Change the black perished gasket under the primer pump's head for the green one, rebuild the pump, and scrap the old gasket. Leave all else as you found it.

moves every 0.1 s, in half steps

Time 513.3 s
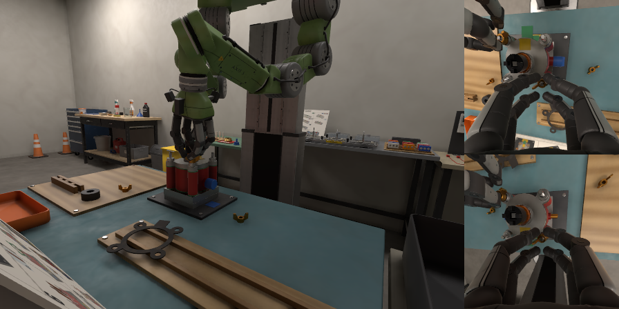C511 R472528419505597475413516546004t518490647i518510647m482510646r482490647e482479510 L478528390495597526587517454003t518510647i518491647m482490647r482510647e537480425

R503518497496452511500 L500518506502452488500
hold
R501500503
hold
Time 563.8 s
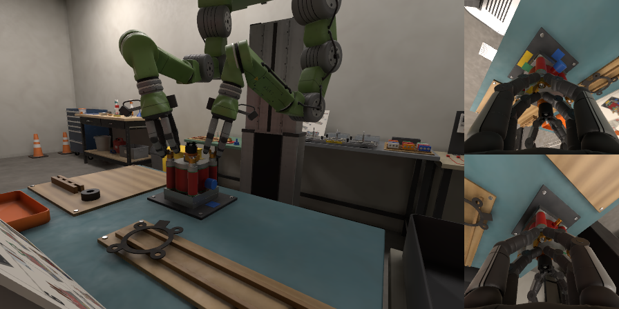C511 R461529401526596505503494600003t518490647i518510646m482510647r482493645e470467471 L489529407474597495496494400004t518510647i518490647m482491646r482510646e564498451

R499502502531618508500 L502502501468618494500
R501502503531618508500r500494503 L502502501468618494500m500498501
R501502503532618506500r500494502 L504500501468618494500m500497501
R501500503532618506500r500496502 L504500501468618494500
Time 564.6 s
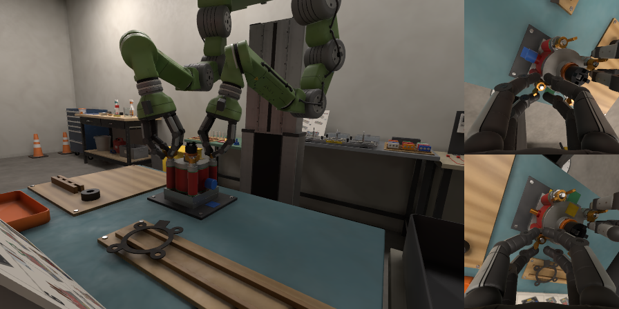C511 R461529401525597505594477475002t518490647i518509646m482510647r482487648e470474471 L490529407475597495406477525004t518510647i518490647m482490647r482510646e565494451

R502496501525602506500i500502501r500503499 L502496501474604496500
R496478499506524502500r500502499 L506478502494524500500
R492462498482438496500i500503501 L511464504515436505500
R494470500471392493500i500501500 L510470503527390507500m500501500
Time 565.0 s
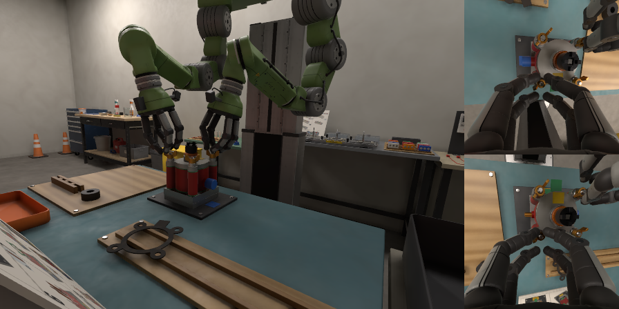C511 R460525401525597505587479455004t518490647i518510647m482510647r482490647e469473470 L491526407474596495413479545004t518510647i518490647m482489647r482510646e566493452

R497490503470382494500 L503488503532382506500
R499498502470380494500 L499496502532382506500
R502498501468380494500e500474500 L499500502532382506500
R501498503468382494500 L501500503532382506500
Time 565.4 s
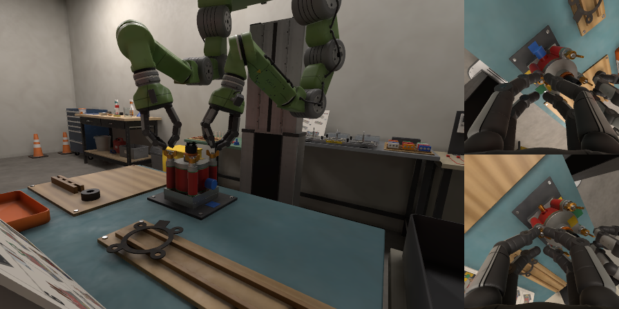C511 R459524401525597505587475542004t518490647i518510647m482510647r482490647e469468470 L491524407474596495412474459004t518510647i518490647m482490647r482510646e565495451

R501498503468382494500 L501500503532382506500
R501498503468382494500 L501498503532382506500
R501500503468382494500 L502498501532382506500
R501500503468382494500 L502500501532382506500
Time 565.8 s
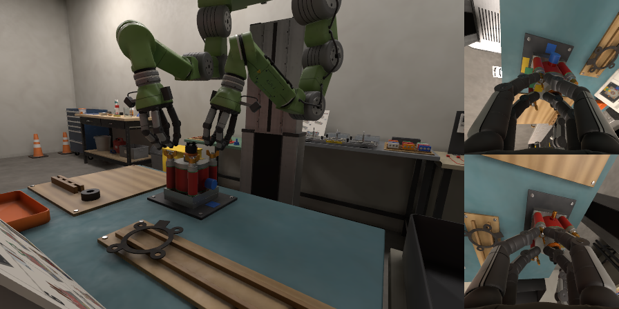C511 R459524401525597505523489597004t518490647i518510647m482510647r482490647e469465470 L491524407474596495477489403004t518510647i518490647m482490647r482510646e564497451

R501498503468382494500 L499500502532382506500
R499498502468382494500 L499500502532382506500
R501502503468382494500 L499502502532382506500
R506520502468382494500 L496520501532382506500
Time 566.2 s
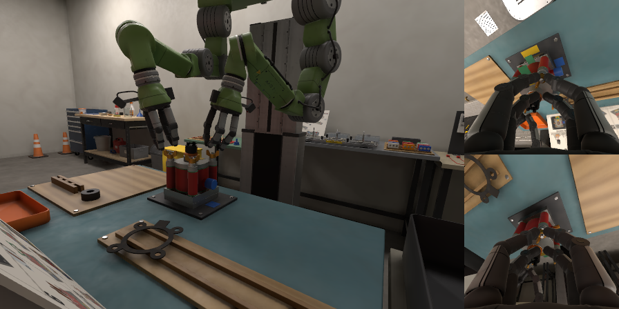C511 R459524401525597505441511580004t518490647i518510647m482510647r482490647e469462471 L491524407474596495558511419004t518510647i518490647m482490647r482510646e564498450

R511536504472390495500 L492534499530390506500
R510526503482430496500 L494528500518430502500
hold
R501500503498496499500
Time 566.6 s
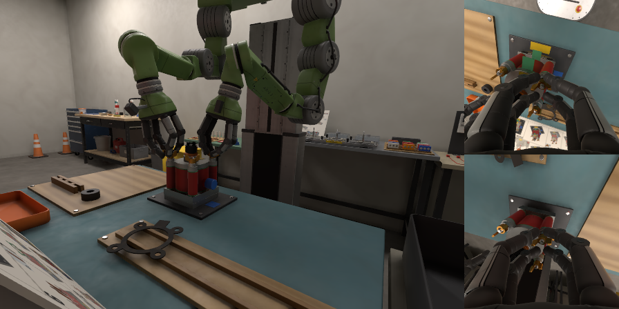C511 R461529401525597506410522537004t518490647i518510647m482510647r482490647e470462470 L489530407475597495590521462004t518510647i518490647m482490647r482510646e563500450

L503498503499500502500
hold
hold
R501500503506522502500 L500500500494522498500
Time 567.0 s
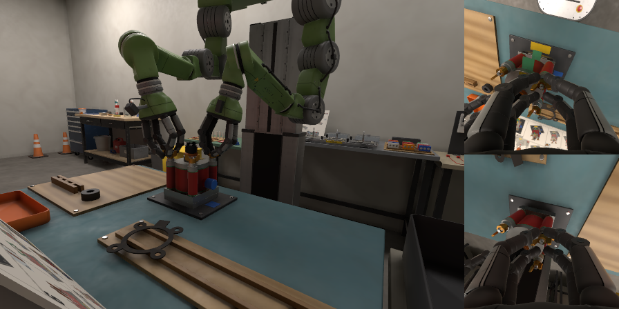C511 R461529401525597505410522537004t518490647i518510647m482510647r482490647e470462471 L490529407474597495590522462004t518510647i518490647m482490647r482510646e564500451

R502500501512544502500 L500500500489544496500
R502500501514552502500 L499500502486552498500
R500498500511552504500 L501498503486552498500
R501500503513552504500 L501498503486552498500
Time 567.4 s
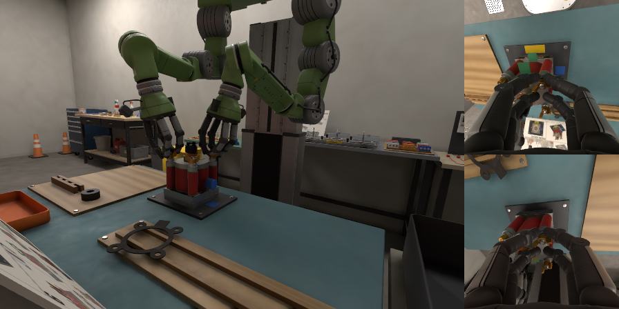C511 R461529401525597505427516567004t518490647i518510647m482510647r482491646e470464471 L489529407475597495572515432004t518510647i518490647m482490646r482510646e564499451

R501500503514552502500 L501500503486552498500
R500500500514552502500r500499501 L502500501486552498500
R500500500513552504500r500498501 L502500501486552498500
R500500500513552504500r500497501 L502500501486552498500
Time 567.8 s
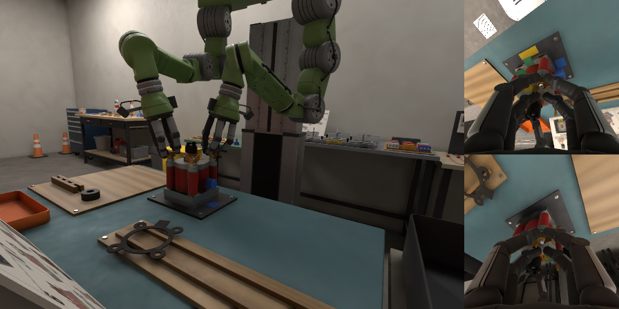C511 R461529401525597505458506590004t518490647i518510647m482510647r482492646e470465471 L489529407474597495541506409004t518510647i518490647m482490646r482510646e564499451

R499500502514552502500 L501500503486552498500
R499500502512546502500r500496502 L501500503489546496500
R500502500510540503500r500495502 L502500501490538497500
R498502499510536503500r500494502 L500500500490534499500
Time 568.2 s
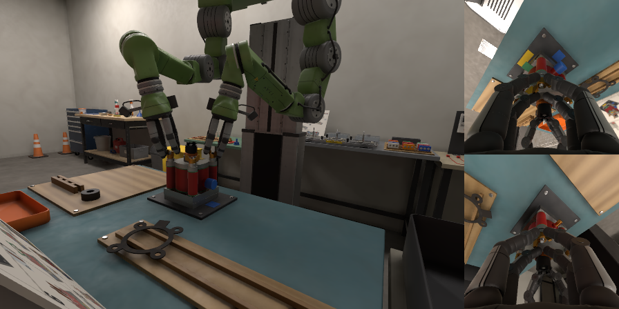C511 R461529401526597505490498599004t518490647i518510647m482510647r482493646e470467471 L490529407475597495509497400004t518510647i518490647m482491646r482510646e564498451

R497502501510534503500 L502502501490534499500m500499501
R499502502510534503500i500499500r500492503 L501502503490534497500
R499502502510534503500r500491503 L501500503492534498500
R498502499510534501500 L502500501492536498500
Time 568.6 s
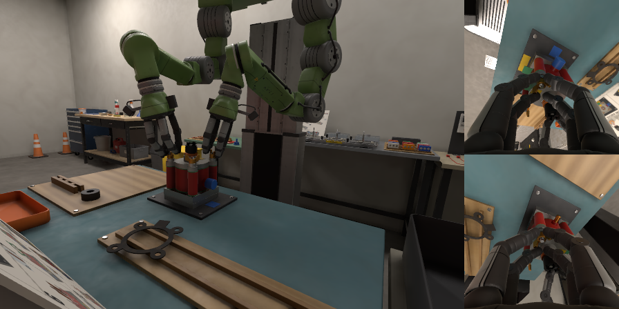C511 R461529401525597505515491598003t518490647i518510647m482510647r482494645e470468471 L489529407475597495484491402004t518510647i518490647m482491646r482510646e564498451

R498504499510536501500r500490503 L502500501490536499500
R499504502510536503500r500489504 L502502501490534499500m500498501
R499502502510536503500r500487504 L502500501490534499500
R499504502510536501500r500486505 L500500500490534499500e500504500
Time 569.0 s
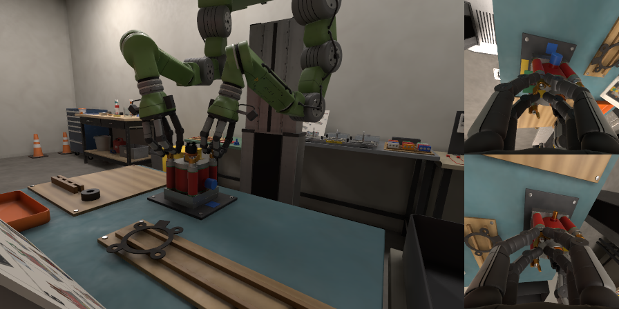C511 R461529401526597504540485591003t518490647i518509647m482510647r482494645e470469471 L490529407474597495459485410004t518510647i518490647m482490647r482510646e564498451

R499504502512534502500r500485505 L500500500490534497500
R499504502511534504500i500501500 L502500501490534497500m500498500
R500504500510534503500r500484505 L502498501492532499500
R500504500508524501500i500502500r500483506 L503498499494520500500
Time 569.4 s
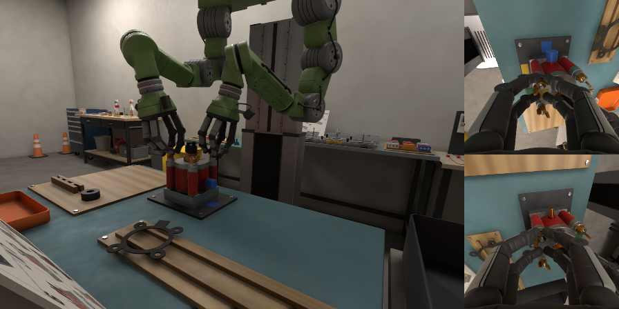C511 R461529401525597504560481577002t518490647i518509647m482510647r482495645e470471471 L489530407475597495438480424004t518510647i518490647m482490647r482510646e564498451

R499504502504510499500r500481506 L501500498498508499500
Ri500503500r500480506
R500506500r500480506
Ri500504501r500479506 L502500501
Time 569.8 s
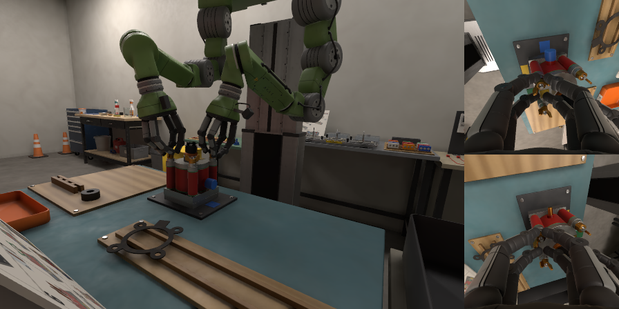C511 R461529401526597504563480575001t518490647i518508645m482510647r482489647e470471471 L489530407475597495436479426004t518510647i518490647m482490647r482510646e564498451

Ri500505502r500484504
R502500501500496500500r500504499 L502498501500496500500
R503496503494478500500r500513496 L504494501506478502500
R503490503488458498500r500514496 L506490502511458504500
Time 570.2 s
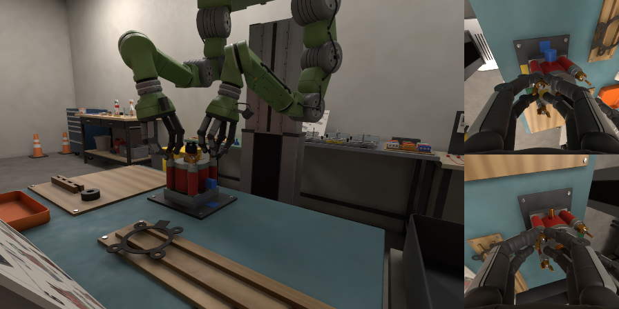C511 R460529401526597505559480579005t518490647i518512647m482510647r482481649e470471471 L489529407475597495440481422004t518510647i518490647m482488647r482510646e564498451

R499482502486450498500i500499500r500509497 L508482502513450504500m500501500
R494474500488452498500t500497500i500501500m500503500r500501499 L508474502512452502500t500503500i500497500m500498500r500503501
R492468499490458499500t500496500i500502500m500504500e496470494 L508470502510458501500t500504500i500496500m500497500r500504501
R492468499490466499500 L508470501510466501500e494496494
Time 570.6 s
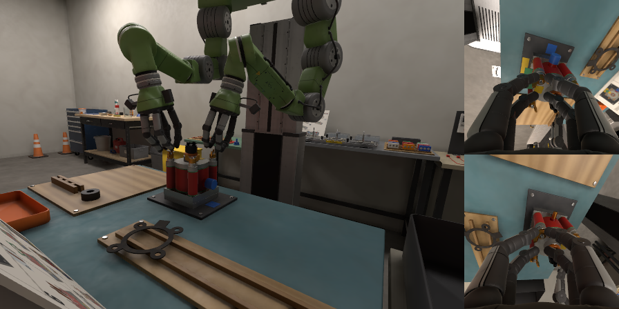C511 R460524401525597505528487595009t518488647i518513647m482512647r482487647e469467470 L491524407474597495471487405008t518513647i518488647m482487647r482512647e564497450

R496470501496492501500t500498500 L516480482505484497500m500499500r500502500e487498489
R501474503501520503500r500499500 L526492460502502492500
R511470499504542508500 L538498435500516487500
R520470498506554508500t500498500i500502500m500502500r500497500 L548502417499522485500
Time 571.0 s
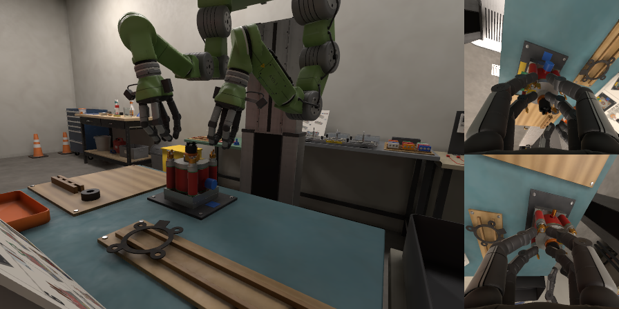C511 R460518401523597502537489592012t518486647i518514647m482514647r482486647e470465472 L496522399479598497473491404012t518514647i518486647m482486647r482514647e560496447

R527474496507560511500t500492500i500508500m500508500r500492500 L557504409499524483500e478466463
R532484494507562511500t500487500i500513500m500513500r500487500 L563508409499522483500e484460465
R545494490508562509500t500484500i500517500m500517500r500483500 L568514415498520487500e490468467
R555498486506562508500t500483500i500518500m500518500r500482500 L570520420497518489500
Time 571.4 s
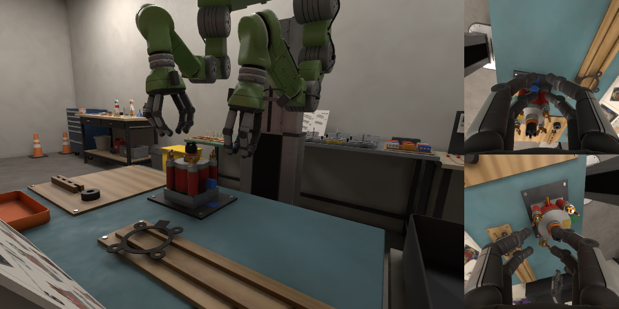C511 R466515399516599498574489567036t518473647i518526647m482525647r482474647e474467474 L509524380489599500457495410012t518514647i518486647m482486647r482514647e557489440

R564498483505562510500t500483500i500518500m500519500r500482500 L574526423497514489500
R571498483507562511500t500482500i500518500m500519500r500482500 L577530426497512489500
R573498482508564509500t500482500i500519500m500519500r500481500 L576532430499512491500
R573500482506562508500t500485499i500516499m500516499r500483499 L569528436499512491500
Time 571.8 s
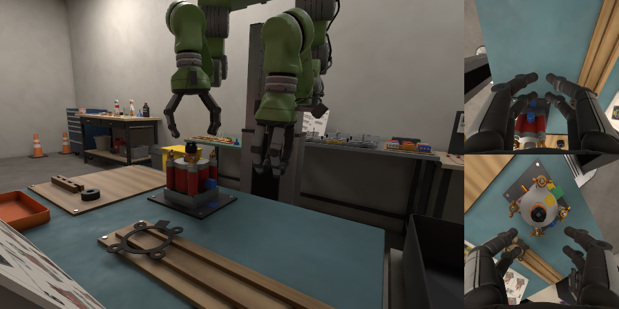C511 R480515395507600498596494527081t518451647i518548648m482548647r482452647e480470471 L525530364496600501448499414012t518514647i518486647m482486647r482514647e556488432

R569500483506558508500r500489499 L554522450498510493500
R562498485504554508500t500496500 L536516468497506495500
R547498490503542505500m500502500 L518508485
R529498495501526503500
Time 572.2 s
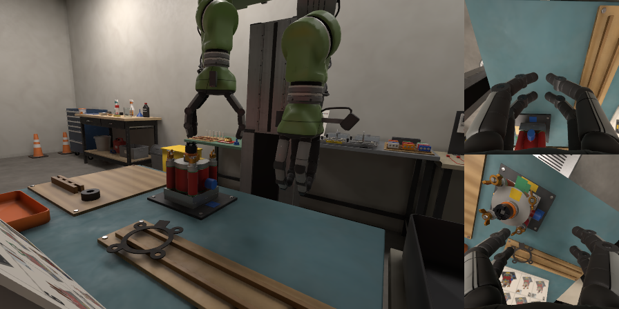C511 R493515391501600499599499489100t518442647i518558647m482558646r482442646e485471466 L534534356500600501444500417012t518514647i518486647m482486647r482514647e557487428

R513498500502512501500i500501500
R503498503500504500500
hold
hold
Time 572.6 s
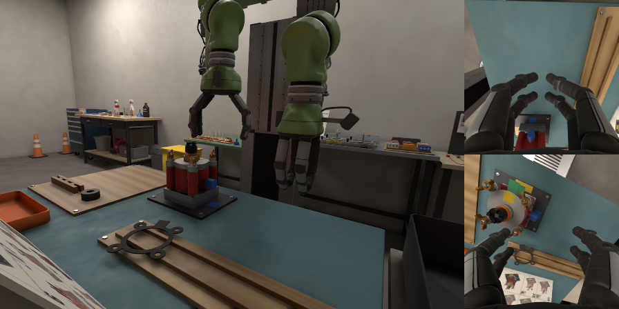C511 R495515390500600500599500483101t518442647i518558647m482558646r482442646e486471465 L533534356500600500444500417012t518514647i518486647m482486647r482514647e557488428

hold
hold
hold
R499498504 L499498504
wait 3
B502500500
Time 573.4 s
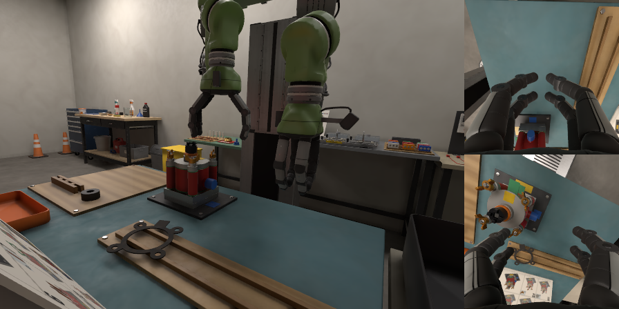C511 R495515390500600500599500483101t518442647i518558647m482558646r482442646e486471465 L533534356500600500444500417012t518514647i518486647m482486647r482514647e557488428

B509500500
B520500500
L496500499 B531500499
B540500499
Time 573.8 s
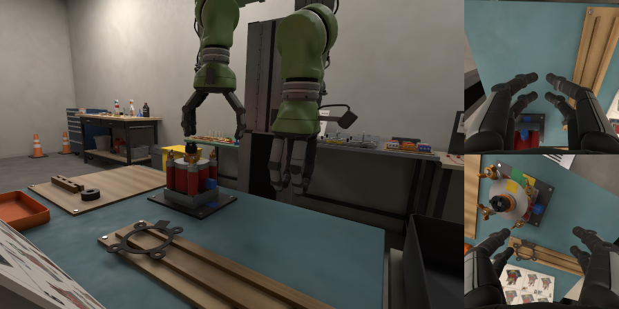C511 R490514384500600499599500483101t518442647i518558647m482558646r482442646e482471459 L529533349499600500444499417012t518514647i518486647m482486647r482514647e553488422

B546500499
B550500500
R497500501 B551500499
B551500499
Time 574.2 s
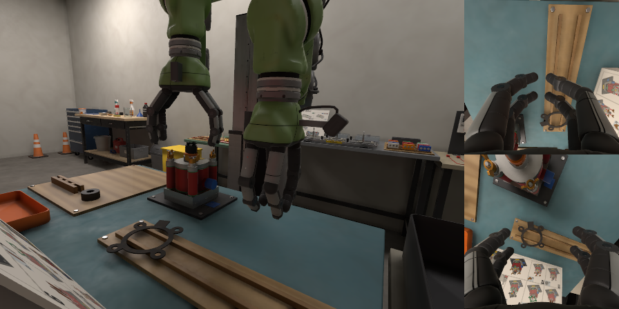C511 R477515364500600500599500483101t518442647i518558647m482558646r482442646e471471442 L516534330500600500444500417012t518514647i518486647m482486647r482514647e541488404

B548500499
B543500500
B535500500
B527500500
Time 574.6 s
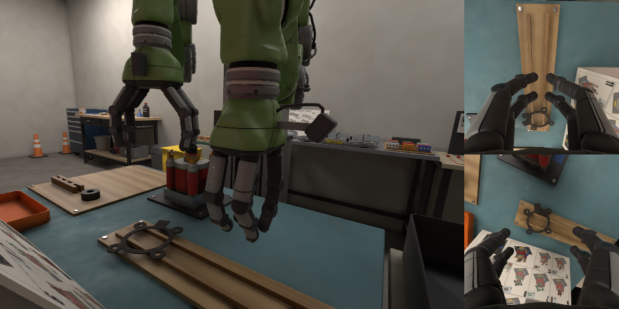C511 R468515350500600500599500483101t518442647i518558647m482558646r482442646e461471427 L506534316500600500444500417012t518514647i518486647m482486647r482514647e531488389

B517500499
hold
hold
R501498509 B500500500
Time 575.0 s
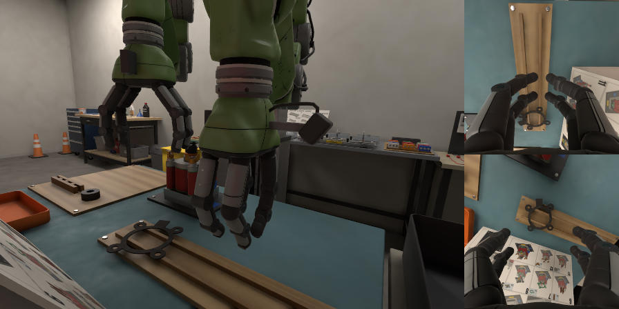C511 R467515349500600500598500483101t518442647i518558647m482558646r482442646e458471423 L505534314500600500444500417012t518514647i518486647m482486647r482514647e529488386

R501512504
R494534498
R491562495
R494582498
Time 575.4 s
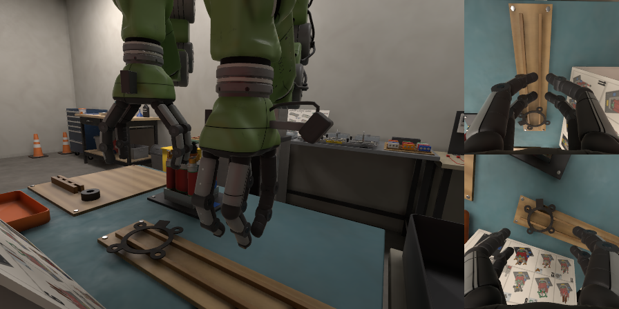C511 R466524348500600501598500483101t518442647i518558647m482558646r482442646e458474423 L504534313500600500444500417012t518514647i518486647m482486647r482514647e528488385

R497592503
R499594508497498501500
R499590508
R498580506
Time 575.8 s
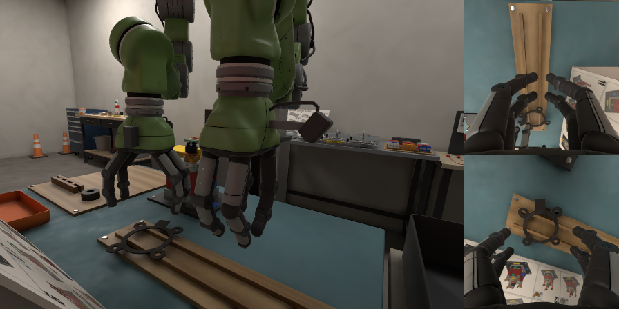C511 R465544348499600500599501483101t518442647i518558647m482558646r482442646e457482425 L505534314500600500444500417012t518514647i518486647m482486647r482514647e528488385

R497560503
R497540501
R497520501
hold
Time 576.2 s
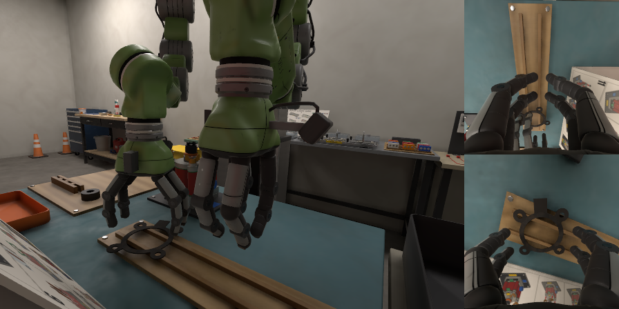C511 R465551348500600500599500483101t518442647i518558647m482558646r482442646e457485425 L504534313500600500444500417012t518514647i518486647m482486647r482514647e528488385

hold
hold
hold
hold
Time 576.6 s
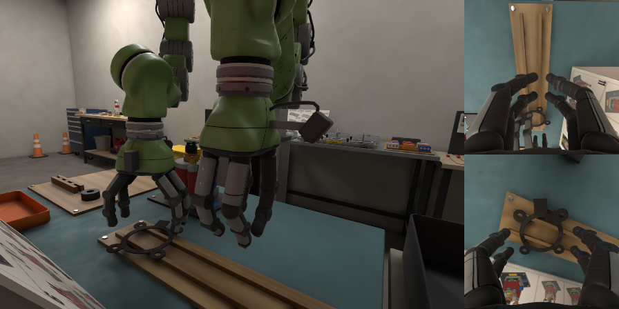C511 R465551348500600500599500483101t518442647i518558647m482558646r482442646e457485425 L505534314500600500444500417012t518514647i518486647m482486647r482514647e528488385

R499516502
R500530500
R500532500
R500526500
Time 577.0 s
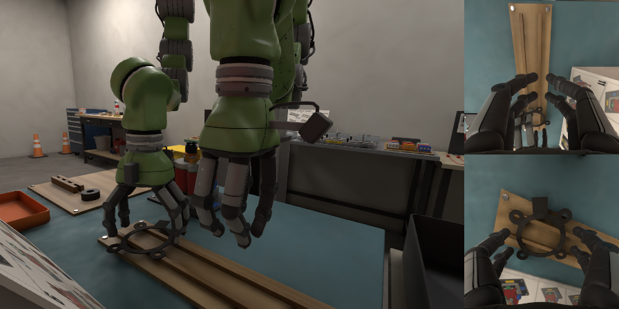C511 R465557348500600500599500484101t518442647i518558647m482558646r482442646e457486425 L505534314500600500444500417012t518514647i518486647m482486647r482514647e528488385

R499522504
R499514504
R499508504
hold
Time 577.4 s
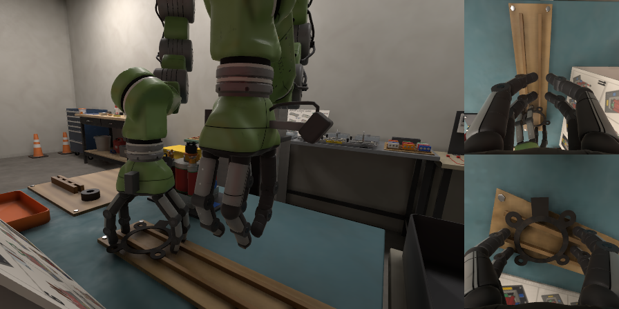C511 R465560348500600500599500483101t518442647i518558647m482558646r482442646e457486424 L505534314500600500444500417012t518514647i518486647m482486647r482514647e528488385

hold
Rt500503500i500497500m500497500r500503500
Rt500505500i500495500m500495500r500506500
Rm500495500
Rt500503500i500495500m500494500r500506500
Ri500495500m500494500r500506500
